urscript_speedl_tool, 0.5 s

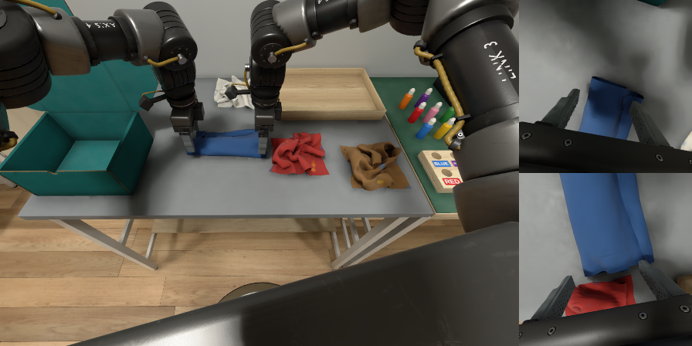R 6 461 454, -5 100 0, -3 0 100, 97. L -195 459 449, -5 100 0, -3 0 100, 76. Base. Head -14 55. Camera 515, 0 82 57, 100 0 0

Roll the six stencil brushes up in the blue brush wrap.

speedl(in_tool([0.000, 0.001, 0.051, -0.01, -0.03, 0.00]), a=5) # right
rq_move(33) # right
speedl(in_tool([-0.002, 0.000, 0.050, -0.03, -0.02, 0.02]), a=5) # left
rq_move(85) # left
set_base([0.000, 0.000, 0.000])
set_head([0.00, 0.00])
